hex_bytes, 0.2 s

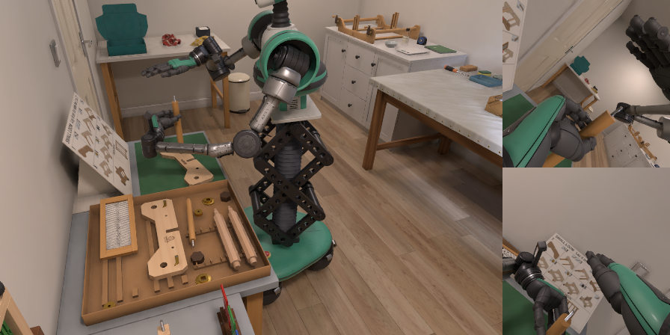R -300 456 1246, -41 88 -22, -78 -47 -42, 30, tips 55 104 74, 27 143 97, 4 154 102, -18 145 98, -40 122 87. L -293 561 1245, 66 1 75, 75 4 -66, 18, tips 15 -30 124, 21 -63 126, 4 -63 125, -13 -62 122, -28 -59 109. Base. Camera 750, 0 54 84, 100 0 0

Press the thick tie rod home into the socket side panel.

800800800800800800B088008008008008008008008008008008008008027ED80A7DB7E38237FB7C082AF72800800800800800800800800800800800800800800800800800800
